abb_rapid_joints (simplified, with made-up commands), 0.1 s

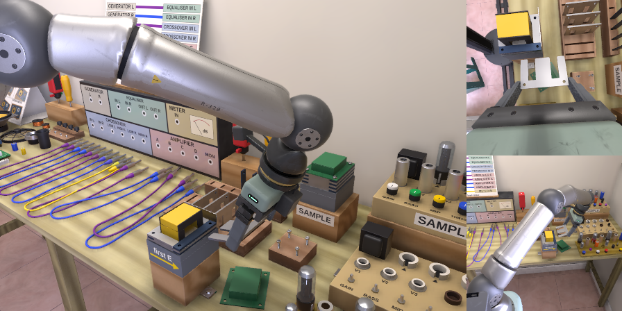R joints 50 51 5 65 13 82 -140, 487 -398 146, 0 40 -92, 100 0 0, 95. Torso joints 514. Camera 22 -727 539, 72 56 -41, 61 -79 -3
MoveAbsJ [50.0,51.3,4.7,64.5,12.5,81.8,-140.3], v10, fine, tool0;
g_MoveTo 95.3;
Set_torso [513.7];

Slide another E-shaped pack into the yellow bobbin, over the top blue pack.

MoveAbsJ [54.5,53.5,6.5,64.3,15.0,87.7,-143.6], v200, fine, tool0;
g_MoveTo 85.3;
